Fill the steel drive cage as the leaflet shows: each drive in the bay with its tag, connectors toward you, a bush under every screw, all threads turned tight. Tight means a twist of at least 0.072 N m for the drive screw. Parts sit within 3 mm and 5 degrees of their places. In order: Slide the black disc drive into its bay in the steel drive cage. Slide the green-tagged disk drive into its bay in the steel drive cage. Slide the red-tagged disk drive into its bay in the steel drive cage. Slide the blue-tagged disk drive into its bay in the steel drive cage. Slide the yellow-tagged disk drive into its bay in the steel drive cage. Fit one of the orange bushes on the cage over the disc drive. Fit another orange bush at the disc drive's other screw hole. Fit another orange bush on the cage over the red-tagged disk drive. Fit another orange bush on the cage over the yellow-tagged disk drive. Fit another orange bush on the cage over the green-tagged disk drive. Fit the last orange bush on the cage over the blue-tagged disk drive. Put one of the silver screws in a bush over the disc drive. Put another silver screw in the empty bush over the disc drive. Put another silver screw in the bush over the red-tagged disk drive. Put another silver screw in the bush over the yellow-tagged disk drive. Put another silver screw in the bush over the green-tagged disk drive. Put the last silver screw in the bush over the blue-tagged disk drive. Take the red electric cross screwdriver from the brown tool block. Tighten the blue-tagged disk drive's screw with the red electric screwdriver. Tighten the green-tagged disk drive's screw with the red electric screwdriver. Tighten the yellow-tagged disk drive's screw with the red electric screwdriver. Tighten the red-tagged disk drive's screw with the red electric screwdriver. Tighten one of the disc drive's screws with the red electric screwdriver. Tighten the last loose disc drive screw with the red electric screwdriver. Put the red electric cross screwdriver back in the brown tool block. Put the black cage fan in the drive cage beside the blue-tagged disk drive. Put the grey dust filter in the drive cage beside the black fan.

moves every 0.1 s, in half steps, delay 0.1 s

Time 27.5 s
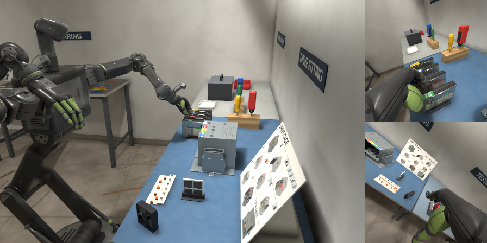C521 R407573445500600500598500478096t515488623i521606624m504606625r487607622l472604602e323562421 L504633617544589491472504404033t515477624i521429626m504429625r487428622l472426610e434565653

L499502504
hold
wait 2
L506508500
L515518499498502499500
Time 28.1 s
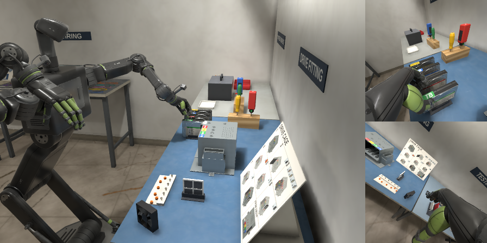C521 R407574445500600500598500478096t515488623i521606624m504606625r487607622l472604602e323562421 L504634618544589491472504404034t515478624i521429626m504428626r487428622l472426610e434565654

L518526498
L518532498499500502500
L518534498
L516534497
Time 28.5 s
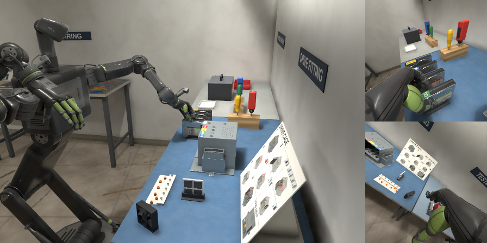C521 R407574445500600500598500478096t515488623i521606624m504606625r487607622l472604602e323562421 L508640617544589490471503404034t515478624i521429626m504428626r487428622l472426610e436568651

L511528498
L509522499
L504510499
L500502500
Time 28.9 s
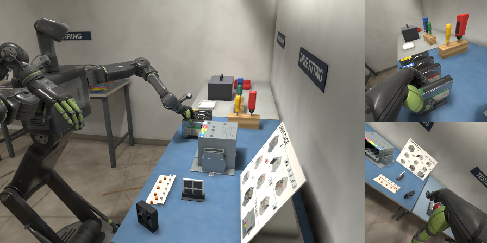C521 R407574445500600500598500478096t515488623i521606624m504606625r487607622l472604602e323562421 L511647616543590490471503404034t515478624i521429626m504428626r487428622l472426610e439571647

hold
Lt500495501i500506500m500506500r500506500l500504500
hold
Lt500495500i500506500m500506500r500506500l500504500
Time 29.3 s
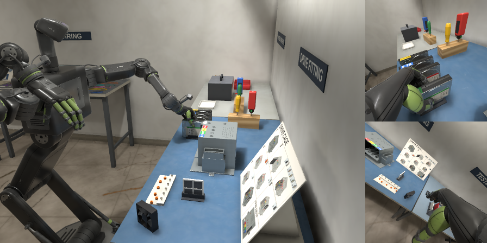C521 R407574445500600500598500478096t515488623i521606624m504606625r487607622l472604602e323562421 L512648616543590490472503404033t515477624i521430626m504430626r487429622l472426610e439571647

Lt500494500i500506500m500506500r500506500l500505500
Lt500494500i500506500m500506500r500506500l500506500
Lt500495500m500506500r500506500l500506500
Lt500498499i500503499m500501499r500507499l500508500
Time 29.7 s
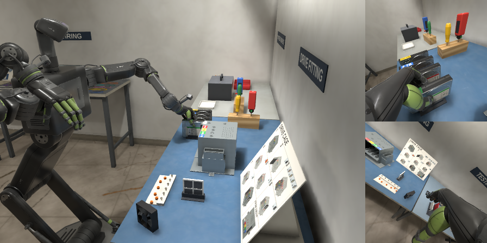C521 R407574445500600500598500478096t515488623i521606624m504606625r487607622l472604602e323562421 L512648616543590490472504404018t515471625i521437626m504438626r487437622l472433610e439571647

Lt501486495i499508497m500503498l500508500
Lt503473490i499514495m500506497
Lt504465484i499518493m500509496r501504498
L497494501t504466485r501505498
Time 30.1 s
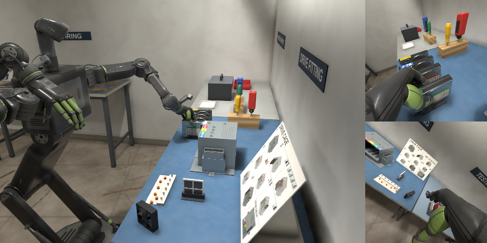C521 R407574445500600500598500478096t515488623i521606624m504606625r487607622l472604602e323562421 L512648616543590490471503404015t515469624i521439626m504440625r487441622l472442610e439571647

L499480502i499519492
L499466502l501502499
L498456499t503467485
L496456499
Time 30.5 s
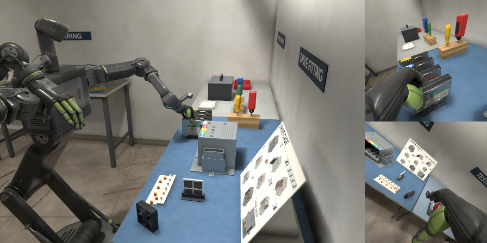C521 R407574445500600500598500478096t515488623i521606624m504606625r487607622l472604602e323562421 L512645616543590490471503404014t516468624i520439626m504440625r488442622l472443610e438570648

L498470499
hold
hold
hold
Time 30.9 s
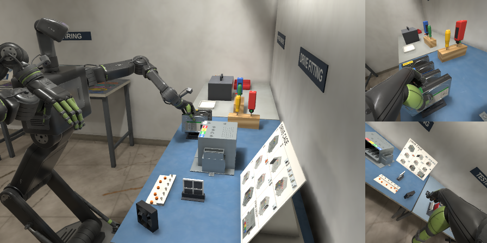C521 R407574445500600500598500478096t515488623i521606624m504606625r487607622l472604602e323562421 L512639616543590490472503404014t516468624i520438626m503440625r488442622l473444609e438568649

L486490491
L474484478
L462476463500502500500t502468485i500520492l499500500e502484494
L451472451502502501500e506480489
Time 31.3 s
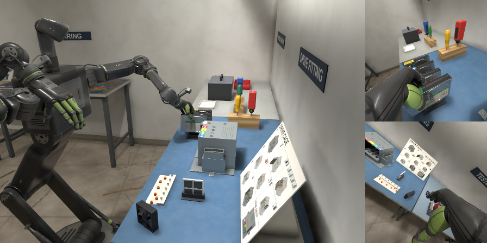C521 R407574445500600500598500478096t515488623i521606624m504606625r487607622l472604602e323562421 L509638614543590490471503404014t516468624i520438626m503440625r488442622l473444609e438567649

L442468442502502501500e510482482
L438466436502502501500
L437466433
L440468428501502503500
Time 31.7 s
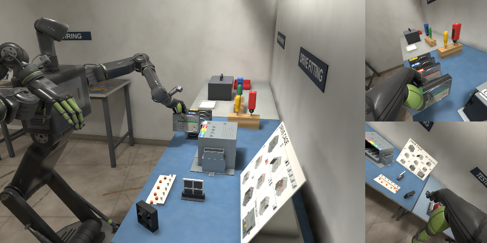C521 R407574445500600500598500478096t515488623i521606624m504606625r487607622l472604602e322561422 L498632602543590491470505405014t516468624i522438626m504440625r488442622l472443609e439563645

L449474421501502503500
L461482412501502503500
L476494407501502503500t501468485l501501500
L489502405501504503500e531490405
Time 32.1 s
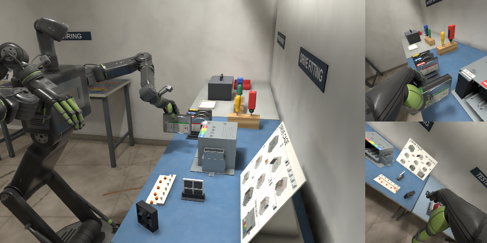C521 R407574445500600499598500478096t515488623i521606624m504606625r487607622l472604602e323561422 L487627584541591491469505405014t516468624i522438626m504440625r488442622l472443609e446561634

L498506404501504503500e524480394
L502508410502502501500e518492400
L504508421502502501500
L510508436
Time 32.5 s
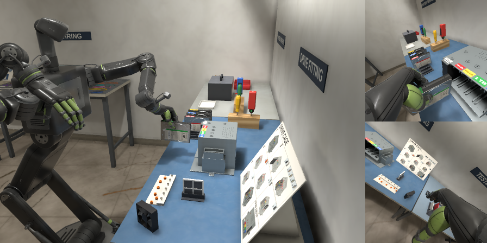C521 R407574445500600500597500478096t515488623i521606624m504606625r487607622l472604602e323562421 L486629563540591492467507406014t516468624i522439626m504440625r488442622l472443609e451560612

L516508461
L519508481
L514502496500502500500
hold
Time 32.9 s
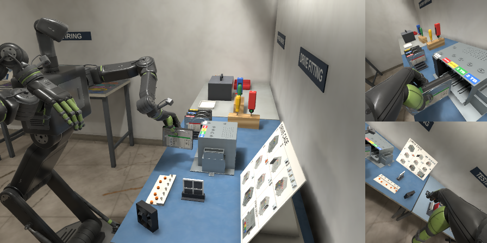C521 R407574445500600500597500478096t515488623i521606624m504606625r487607622l472604602e323562421 L489632553539592493466507406014t516468624i522439626m504440625r488442622l472443609e452563601

Lt500468486
hold
hold
hold
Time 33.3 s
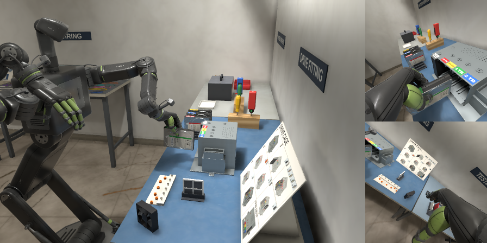C521 R407574445500600500598500478096t515488623i521606624m504606625r487607622l472604602e323562422 L490632553539592493465507406014t516468624i522439626m504440625r488442622l472443609e452563601

L504496501498496499500
L510498501
L515502501497498497500
L515506499498498495500
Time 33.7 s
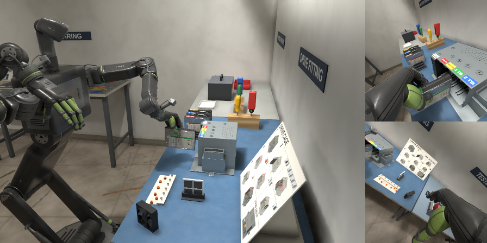C521 R407574445500600500597500478096t515488623i521606624m504606625r487607622l472604602e323562421 L492633553540592493467507406014t516468624i522439626m504440625r488442622l472443609e452563601

L511508500
L506508500
L506504500501500498500
L508502501
